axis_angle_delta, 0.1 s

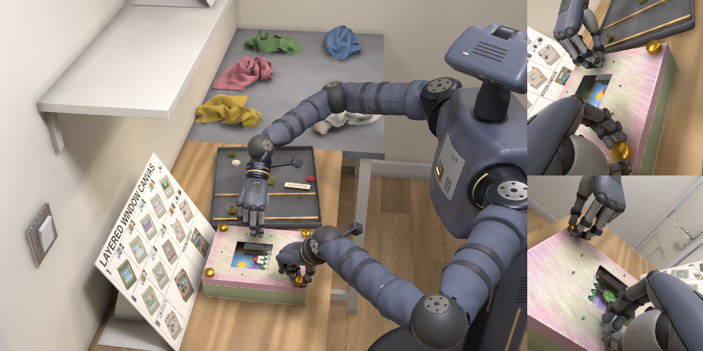R 566 -77 85, 7 26 -96, 21 94 27, 3, tips 15 39 123, 24 56 125, 6 56 126, -10 40 66, -21 39 60. L 479 106 87, 1 0 -100, -54 84 0, 18, tips 16 -30 124, 24 -63 126, 6 -63 125, -10 -41 58, -21 -41 52. Base. Camera 624 1170 1165, -5 -81 -59, -100 7 -2

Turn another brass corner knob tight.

right position: -0.1 -0.3 -1.4; rotation: -0.64 0.76 0.13 0.6; gripper: 2.3; thumb: -0.2 -2.1 0.3; index: 0.0 0.0 0.0; middle: 0.0 0.0 0.0; ring: 0.0 0.0 0.0; little: 0.0 0.0 0.0
left position: 0.1 -0.1 -0.1; rotation: 0.00 0.03 -1.00 15.0; gripper: 0.3; thumb: 0.0 -0.8 -0.3; index: -0.1 0.7 -0.2; middle: 0.0 0.4 -0.2; ring: 0.0 -0.1 -0.2; little: 0.0 -0.1 -0.1
base: 0.0 0.0 0.0
